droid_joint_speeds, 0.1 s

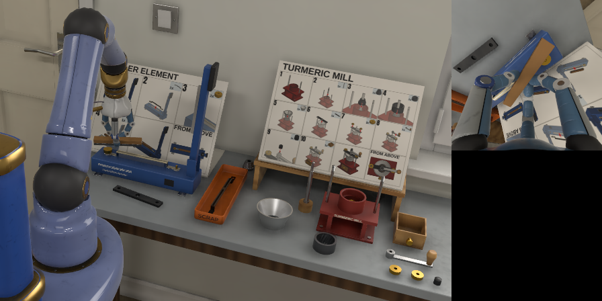R joints -14 31 2 97 -3 46 -3, 552 135 125, 11 1 -99, 93 36 11, 13, tips 0 -22 147, 8 8 143, -7 8 143. Torso joints 494. Base. Camera -833 -613 947, 84 25 -47, 33 -94 9

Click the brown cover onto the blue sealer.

[0.16, 0.06, -0.21, 0.02, 0.16, -0.15, 0.39, 1.00, 0.000, 0.000, 0.000, 0.000, 0.000, 0.000, 0.000, 0.000, 0.000, 0.000, 0.000, 0.000, 0.00]
